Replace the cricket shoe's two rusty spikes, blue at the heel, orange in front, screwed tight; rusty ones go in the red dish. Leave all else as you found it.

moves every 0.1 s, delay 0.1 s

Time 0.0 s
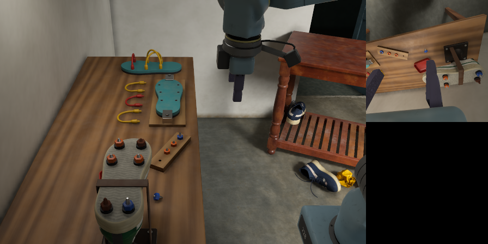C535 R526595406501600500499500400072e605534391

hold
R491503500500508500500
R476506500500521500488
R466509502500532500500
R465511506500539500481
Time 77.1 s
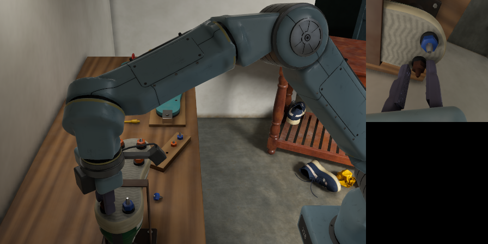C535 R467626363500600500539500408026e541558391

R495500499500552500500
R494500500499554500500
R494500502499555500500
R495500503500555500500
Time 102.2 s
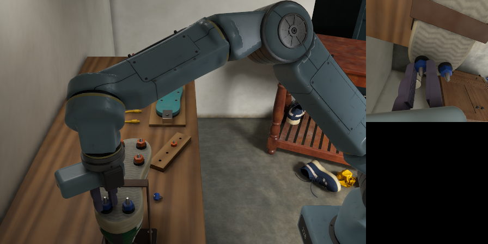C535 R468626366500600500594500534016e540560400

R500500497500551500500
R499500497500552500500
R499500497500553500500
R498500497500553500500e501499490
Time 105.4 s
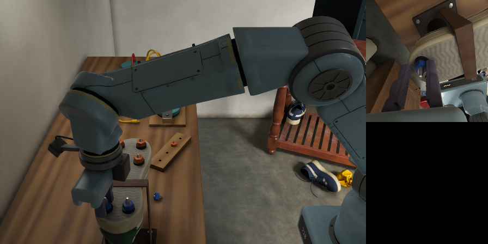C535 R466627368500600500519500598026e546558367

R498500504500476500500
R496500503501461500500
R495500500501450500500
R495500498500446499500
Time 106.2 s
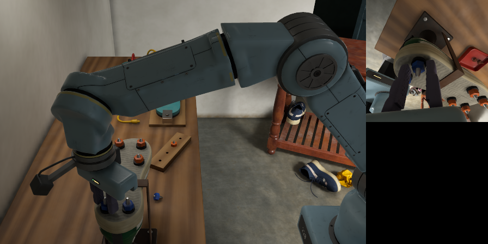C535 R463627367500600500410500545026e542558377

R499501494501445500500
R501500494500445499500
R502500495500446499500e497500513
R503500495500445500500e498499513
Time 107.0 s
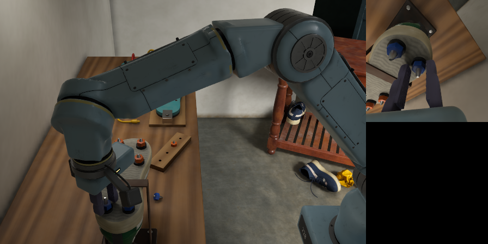C535 R465627363500600500465500406026e541558386

R506500500500445500500
R505500501500447500500
R505500501500447500500
R505500503500447500500
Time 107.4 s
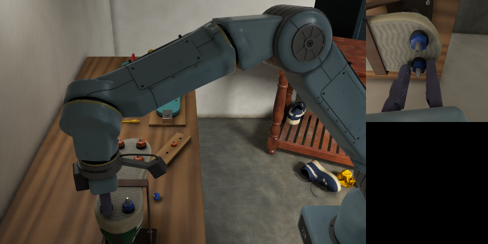C535 R467627363500600500546500411026e542557391

R504500504500447500500
R503500505500447500500
R502500505500447500500e498502516
R501500505500449500500e497504516
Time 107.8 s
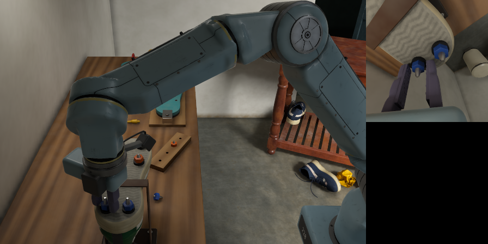C535 R469626365500600500596500471026e542558397

R500500506500449500500
R499500505500450500500
R498500505500449500500
R496500505500450500500
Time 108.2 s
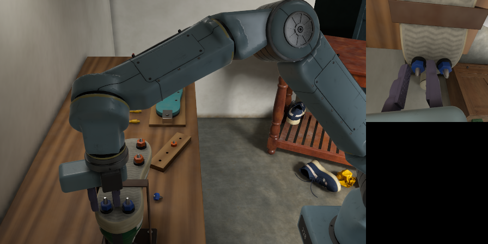C535 R469626367500600500589500546026e540560402

R496500504500449500500
R496500503500454500500
R496500502500463500500
R497500501500475500500
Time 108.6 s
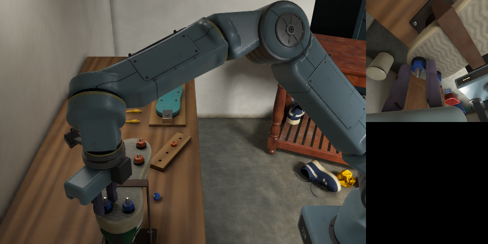C535 R467626369500600500535500594026e538562406

R499500500500488500500
hold
R500500500
hold
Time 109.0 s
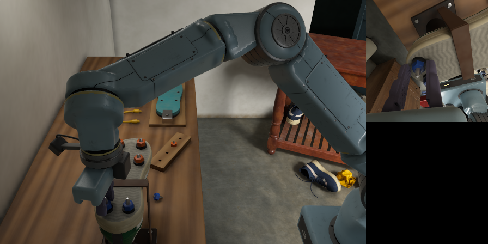C535 R467626369500600500520500598026e538563406

R500500499500500500492
R500500497
R500500496500500500476
hold
hold
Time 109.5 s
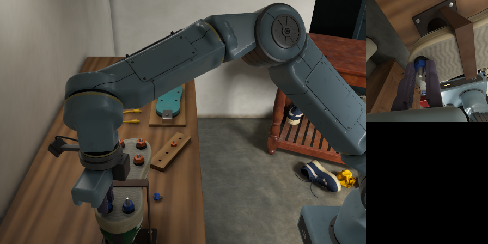C535 R466626368500600500519500598016e537563406

hold
R500500500500505500500
R501500500500517500500e500499500
R502500499500530500500
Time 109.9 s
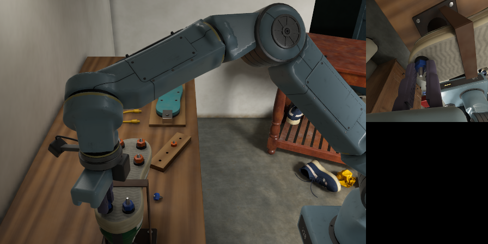C535 R467626368500600500526500597016e537563406

R502500499500541500500
R503501498500547500500
R502501498500549500500
R502501497500549500500
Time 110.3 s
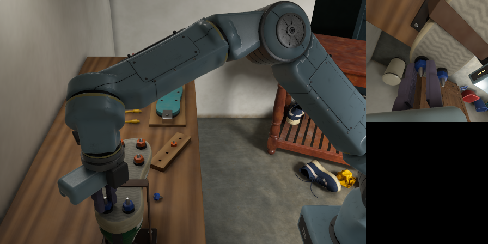C535 R468626367500600500578500562016e539560402

R501501497500551500500
R501501497500552500500e502497491
R500501497500552500500
R499501497500552500500
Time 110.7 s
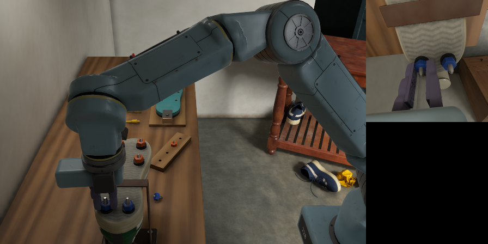C535 R468626365500600500600500490016e541559397

R498501497500553500500
R498501497500552500500
R497501498500553500500
R497501498500552500500
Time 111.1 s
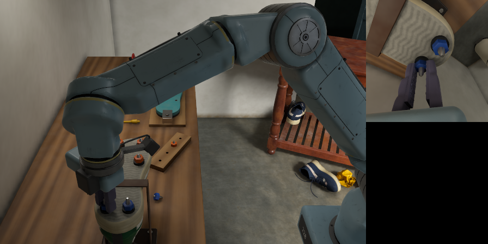C535 R467626364500600500562500421016e541558391

R497501499500552500500
R496501500500554500500
R496501501500555500500
R496501501500555501500e500500491
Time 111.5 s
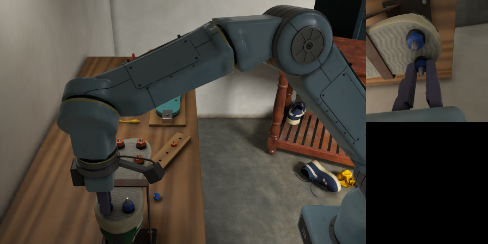C535 R466627364501600500486500401016e541558386

R497501502500554501500e500500492
R497501503500554500500
R498501503500555500500
R498501503500554500500
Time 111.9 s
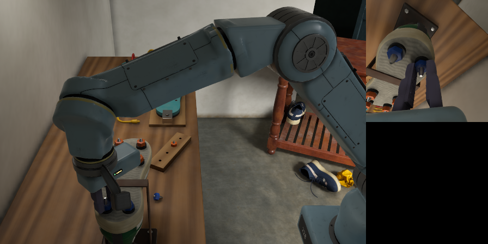C535 R464627365500600500417500444016e542558382

R499501504500554500500
R500501504500555500500
R501501504500554501500
R501501504500555501500
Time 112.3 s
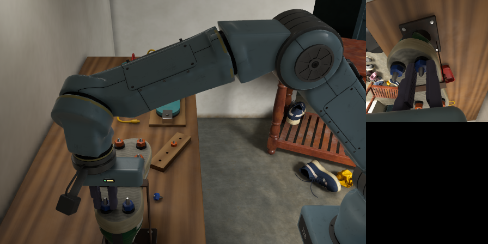C535 R464627366500600500403500524016e543558377

R502501503500554500500
R502501503500555500500
R503501502500554501500e504499491
R503501501500555501500
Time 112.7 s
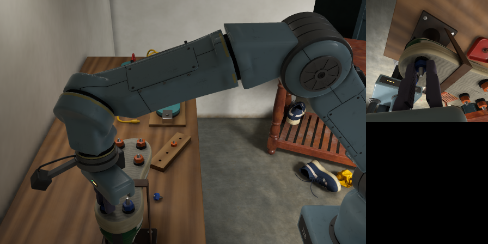C535 R465627368500600500452500588016e544557372

R503501501500546500500
R502501500500531500500
R501501500500519501500
R501501500500513500500
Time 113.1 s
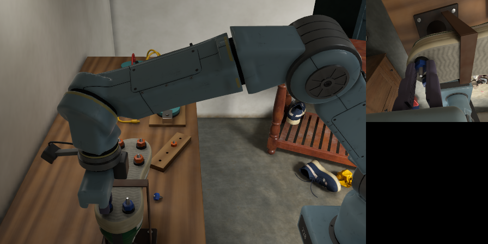C535 R466627368500600500510500600016e546558368

R501500500500508500500
hold
R500500500500502500500
hold
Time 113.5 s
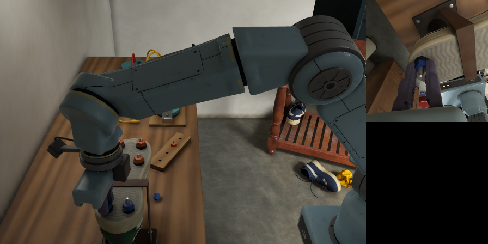C535 R466627368500600500518500598016e546558368

hold
R500500500500502500510
R500500500500502500509
hold
hold
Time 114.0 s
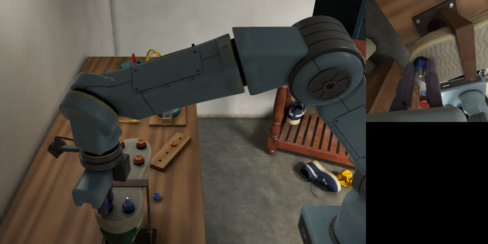C535 R466627368500600500519500598025e546558368

R500501501
R500501503
R501493503
R502479502
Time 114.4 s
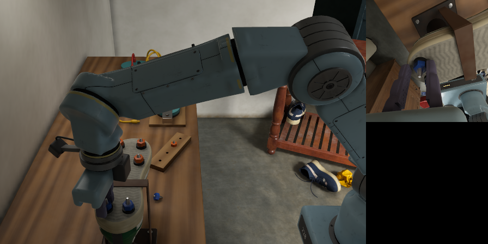C535 R466627369500600500520500598025e546557368

R508467505500500500525
R518463512
R531463517500500500540
R541468519500500500532
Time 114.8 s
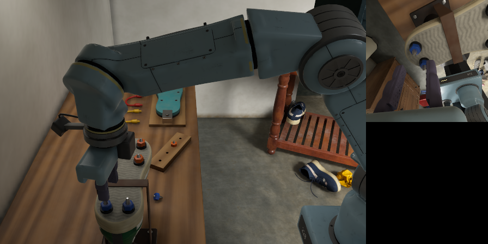C535 R472613372500600500520500598047e555550372

R542475516
R536481511
R524488505
R511495501
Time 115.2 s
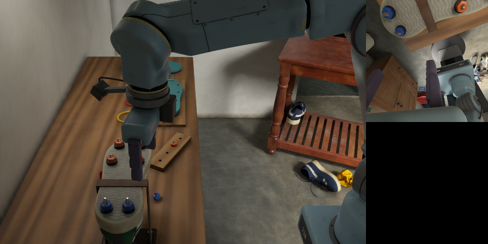C535 R489603378499600500519500598072e571542377

hold
hold
hold
hold
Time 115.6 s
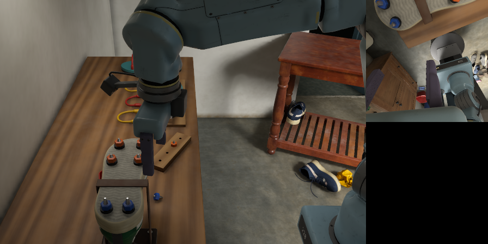C535 R490602378500600500520500598072e571541377

hold
hold
hold
hold
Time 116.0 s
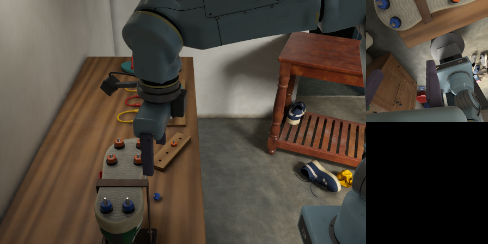C535 R490602378500600500520500598072e571541377

hold
hold
hold
hold
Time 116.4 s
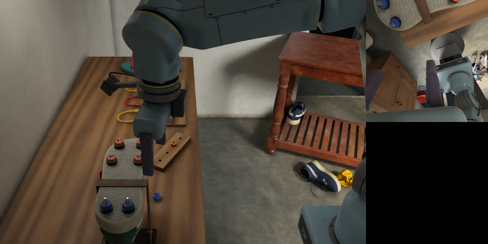C535 R490602378500600500520500598072e571542377

done
